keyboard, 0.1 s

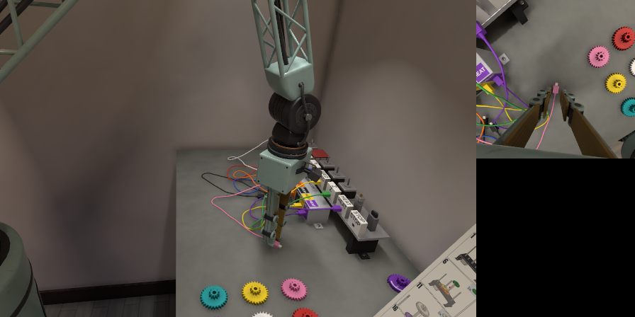R 131 536 640, -1 100 0, -57 -1 -82, 26. Base. Camera 573, 3 45 89, 100 -8 0

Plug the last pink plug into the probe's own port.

> f3
